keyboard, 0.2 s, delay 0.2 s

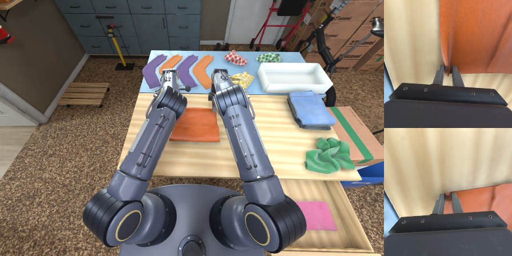R 135 713 591, -1 99 -10, -3 -10 -99, 18. L -107 713 593, 0 99 -10, -3 -10 -99, 19. Base. Camera 1527, 0 84 54, 100 0 0

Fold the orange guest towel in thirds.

R> s2 k1 x8 L> s2 k1 x9
